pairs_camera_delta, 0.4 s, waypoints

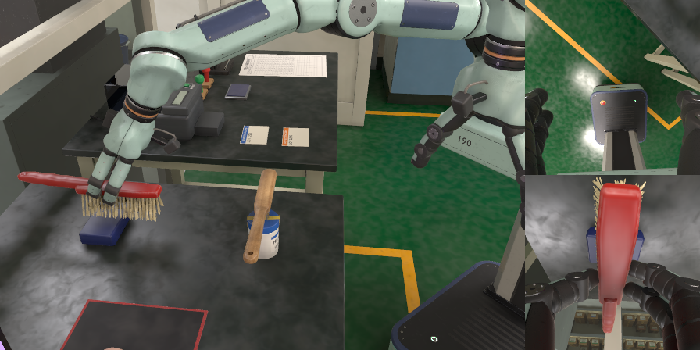R -289 18 939, -45 71 55, -13 55 -82, 30, tips 0 -27 176, 15 26 178, -15 25 178. L 299 10 697, 1 84 55, -61 -43 67, 152, tips 0 92 177, 15 -91 178, -15 -91 178. Camera 1442, -1 -84 -55

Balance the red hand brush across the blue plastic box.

R: position x=+1 y=+14 z=+7 rotation rx=+0.1 ry=-0.7 rz=+0.1 grip=-15 thumb thumb_x=+0 thumb_y=+22 thumb_z=-9 index index_x=+0 index_y=-19 index_z=-6 middle middle_x=+0 middle_y=-19 middle_z=-6 | L: position x=+0 y=+0 z=+0
